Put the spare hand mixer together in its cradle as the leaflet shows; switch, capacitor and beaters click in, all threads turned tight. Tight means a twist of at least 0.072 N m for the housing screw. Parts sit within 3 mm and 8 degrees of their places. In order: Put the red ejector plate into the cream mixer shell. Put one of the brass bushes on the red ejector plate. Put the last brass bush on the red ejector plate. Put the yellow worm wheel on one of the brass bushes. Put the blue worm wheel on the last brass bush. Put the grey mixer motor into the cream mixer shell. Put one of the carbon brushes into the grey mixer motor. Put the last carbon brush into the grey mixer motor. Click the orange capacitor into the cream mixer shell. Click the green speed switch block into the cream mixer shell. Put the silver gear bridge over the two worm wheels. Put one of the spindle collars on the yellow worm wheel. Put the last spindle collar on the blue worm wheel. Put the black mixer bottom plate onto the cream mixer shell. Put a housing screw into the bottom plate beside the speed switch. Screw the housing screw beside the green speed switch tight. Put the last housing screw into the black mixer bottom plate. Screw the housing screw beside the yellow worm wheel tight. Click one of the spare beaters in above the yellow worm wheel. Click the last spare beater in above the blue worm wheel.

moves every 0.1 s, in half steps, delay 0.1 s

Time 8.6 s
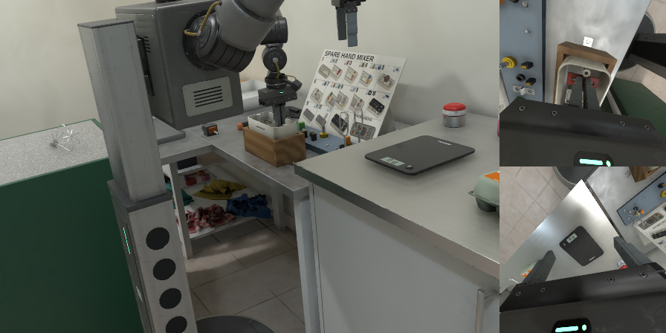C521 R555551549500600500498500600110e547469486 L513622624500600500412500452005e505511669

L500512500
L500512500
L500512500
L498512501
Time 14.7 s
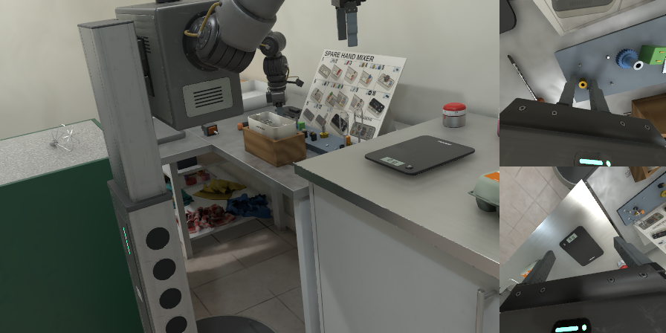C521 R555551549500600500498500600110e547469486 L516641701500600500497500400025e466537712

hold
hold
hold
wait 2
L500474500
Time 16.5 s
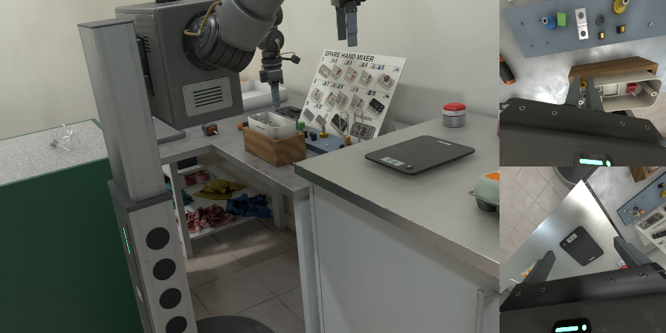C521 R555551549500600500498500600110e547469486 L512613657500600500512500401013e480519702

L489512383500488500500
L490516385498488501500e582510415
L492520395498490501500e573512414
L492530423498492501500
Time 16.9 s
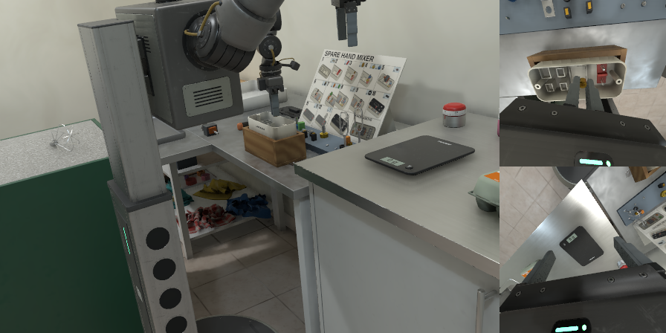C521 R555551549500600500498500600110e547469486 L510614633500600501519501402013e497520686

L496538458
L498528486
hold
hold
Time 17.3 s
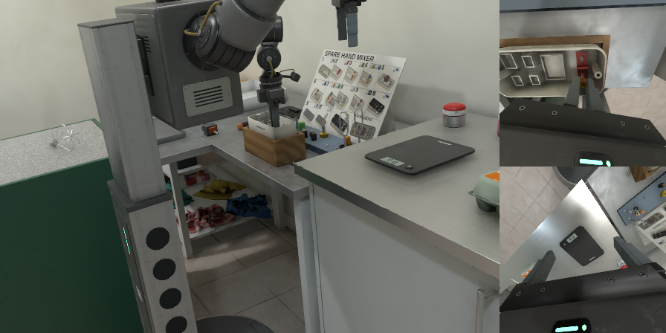C521 R555551549500600500498500600110e547469486 L509620622499600500523500403013e505525677

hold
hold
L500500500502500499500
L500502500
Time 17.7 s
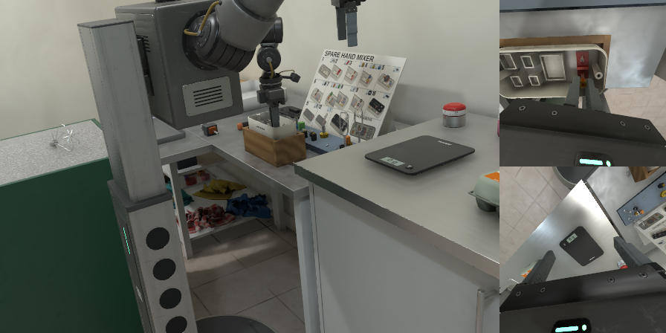C521 R555551549500600500498500600110e547469486 L509620622500600500523500403013e505525677

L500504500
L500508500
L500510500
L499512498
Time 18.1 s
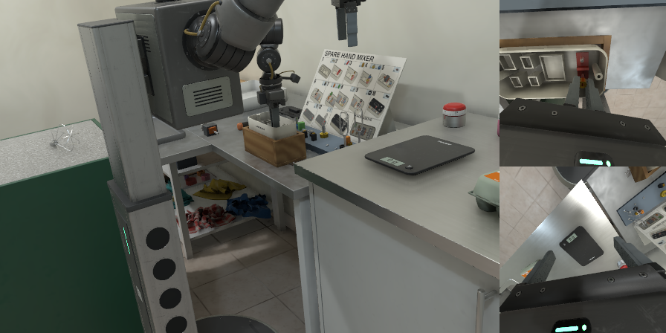C521 R555551549500600500498500600110e547469486 L509621622500600500523500403013e505526676

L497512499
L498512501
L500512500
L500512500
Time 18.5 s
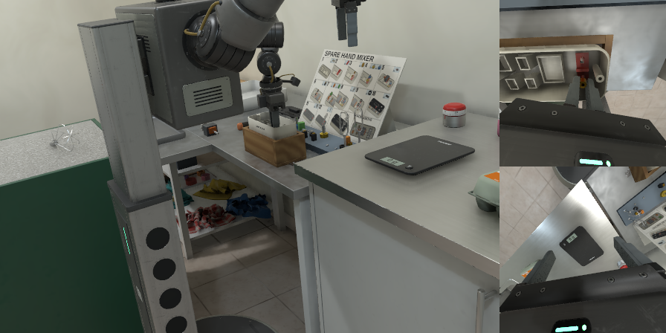C521 R555551549500600500498500600110e547469486 L509624622500600500523500403013e505528676

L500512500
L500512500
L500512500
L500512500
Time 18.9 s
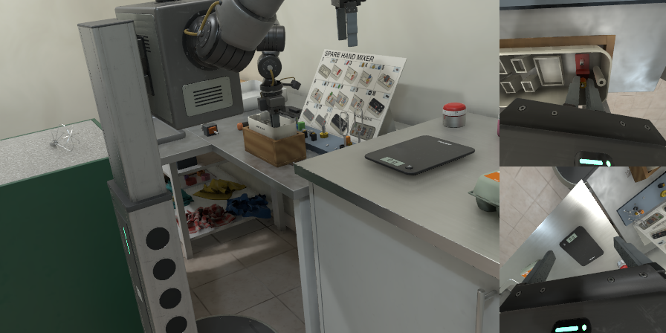C521 R555551549500600500498500600110e547469486 L509626622500600500523500403013e506531676

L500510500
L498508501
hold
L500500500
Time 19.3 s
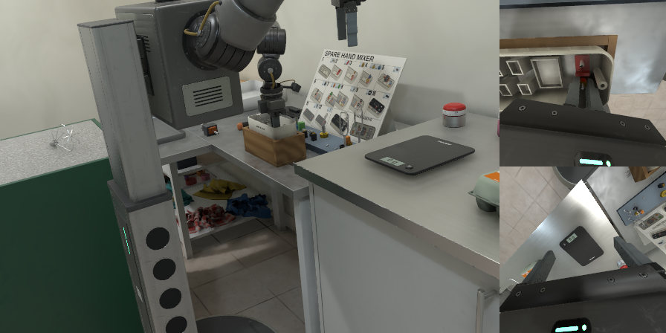C521 R555551549500600500498500600110e547469486 L509628622500600500523500403013e506533676

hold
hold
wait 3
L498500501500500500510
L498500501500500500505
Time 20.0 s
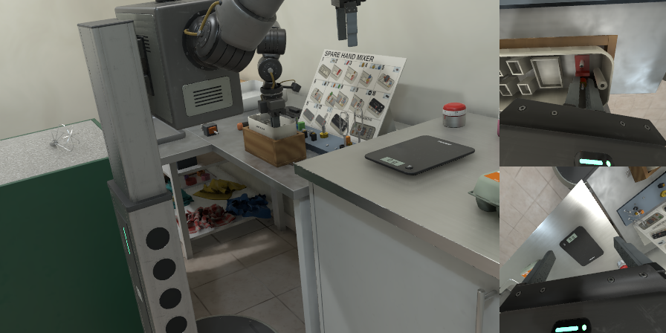C521 R555551549500600500498500600110e547469486 L509628622500600500523500403013e506533676

hold
L500500500
L500494500
L500474500
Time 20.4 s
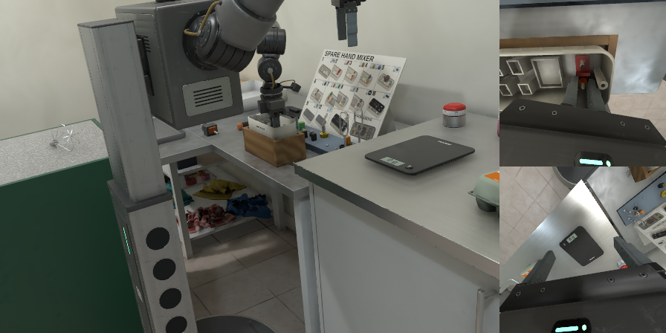C521 R555551549500600500498500600110e547469486 L509628622500600500523500403018e506533676

L500454500
L500444500
L504440498500502500500
L517436499500508500500
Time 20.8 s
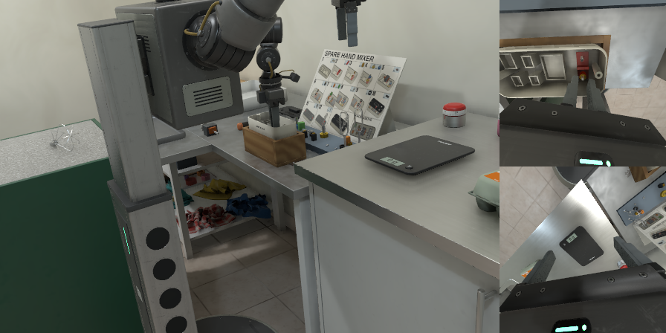C521 R555551549500600500498500600110e547469486 L509619622500600500523500403018e505526677

L539442499500520500507e490434491
L571474499500544500500e501460482
L597508499499566498500e514496475
L610530500499576498500
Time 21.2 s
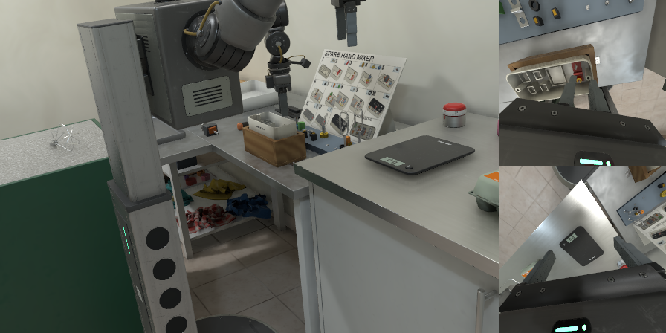C521 R555551549500600500498500600110e547469486 L519610622500600500501500400025e503515675

L612538499499576498500
L612540499499576498500
L610540500498574496500
L610540498498574496500
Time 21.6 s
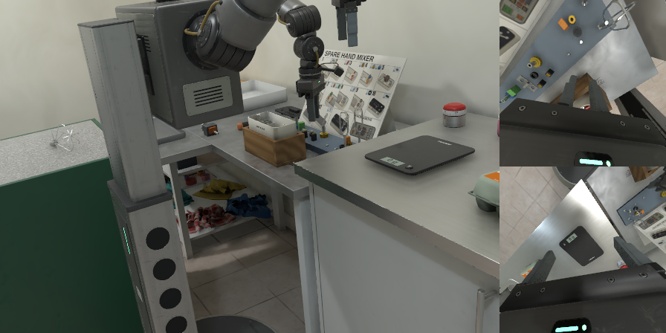C521 R555551549500600500498500600110e547469486 L542618622501600499450499413025e509520668

L610540498499572498500
L594538498499562498500
L575534499498550496500
L541520500500530496500
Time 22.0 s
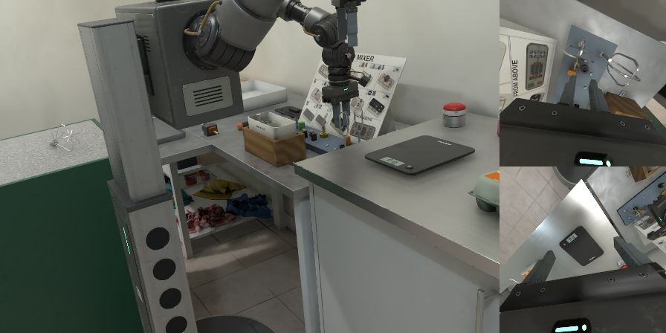C521 R555551549500600500498500600110e547469486 L562625621500600498416499446025e515525654

L513508501
hold
hold
hold
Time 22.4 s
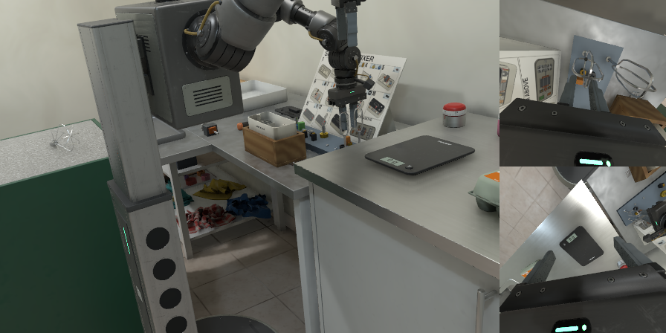C521 R555551549500600500498500600110e547469486 L566627622502600498412501453025e516528650

hold
L499528498499500503500
L499552498e506550493
L499564498e506560493
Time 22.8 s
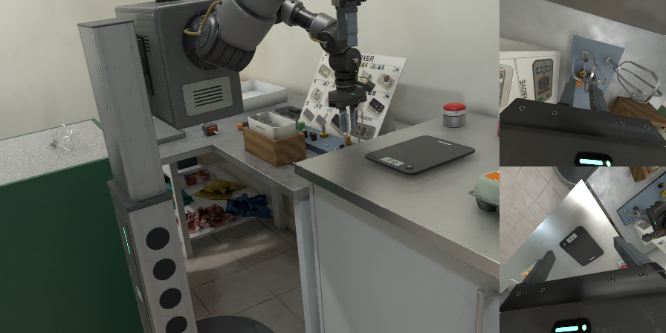C521 R555551549500600500498500600110e547469486 L566631621501600497412499453025e517529649

L500554500500498500500
L498534501
hold
hold
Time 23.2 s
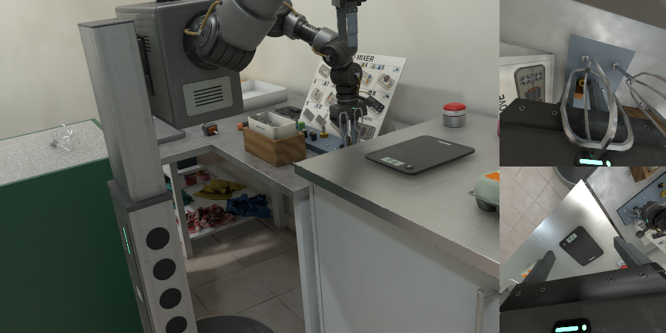C521 R555551549500600500498500600110e547469486 L566640621500600497412499453025e517539648

L500500500500500500475
hold
hold
hold
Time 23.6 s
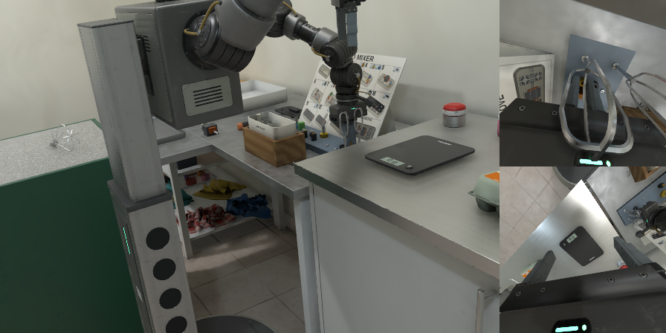C521 R555551549500600500498500600110e547469486 L566640621500600497412499453013e517539648

hold
hold
L500466500
L496436502500498500500e495458519
L482426503500480500500
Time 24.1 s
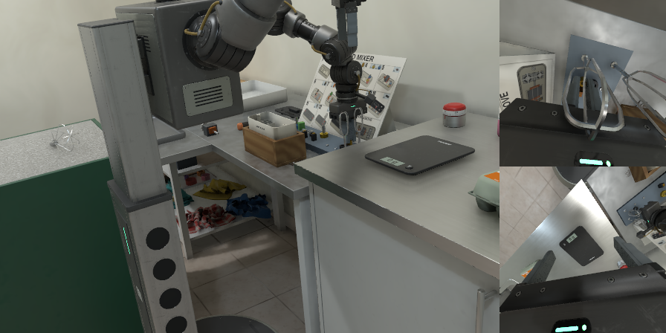C521 R555551549500600500498500600110e547469486 L566636621501600497412499452013e517537648

L460438503500460500500
L440444507500438500500
L426448509500422500500
L419452509499414503500
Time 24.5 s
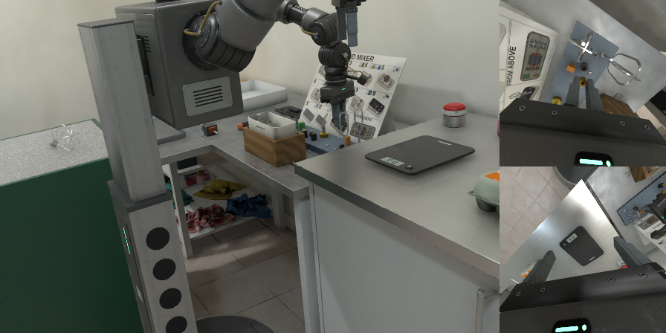C521 R555551549500600500498500600110e547469486 L557623622502600498432500427013e514529658

L419456509499412503500e471464551
L419462507501412502500e473462544
L419468507501412502500e473456535
L417476508499412503500e474466532
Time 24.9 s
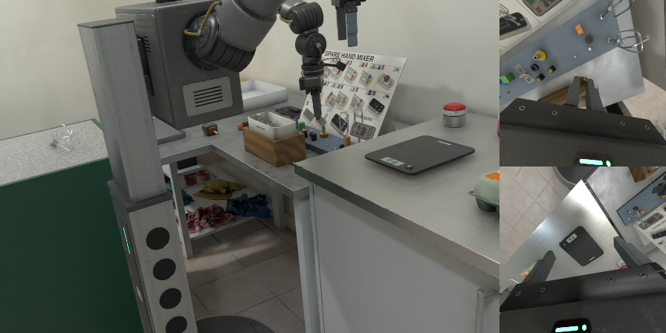C521 R555551549500600500498500600110e547469486 L541614624503600499487500401013e508523670

L416482511499410503500e476476531
L419490509499410503500e481474521
L428498508501416502500e486480514
L441512505501436502500e493498509
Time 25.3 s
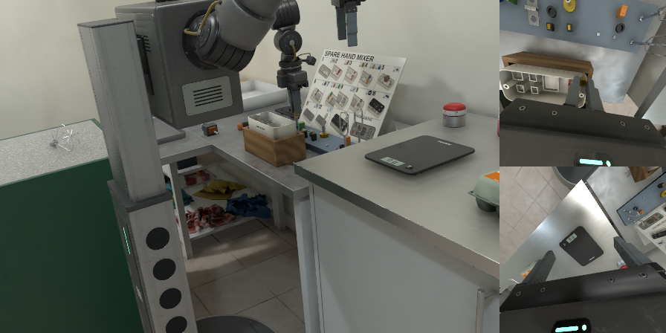C521 R555551549500600500498500600110e547469486 L524611626503600500548499412013e503517677

L460528501500460500500e500520506
L479540502500480500500e506532504
L492542501e508536503
L498528501e505524502
